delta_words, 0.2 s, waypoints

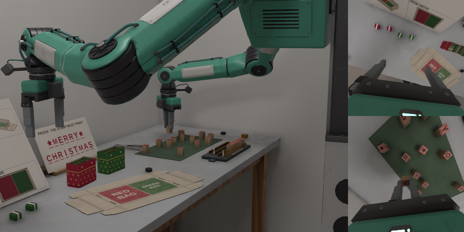R -24 413 1926, 0 100 1, 58 0 -81, 20. L -321 252 1168, 0 100 0, 35 0 94, 110. Base. Camera 486, 0 19 98, 100 1 0

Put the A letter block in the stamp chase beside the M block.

R right 33 up 6 near 32 ccw 4 close 20 L right 0 tipaway 0 B500500500
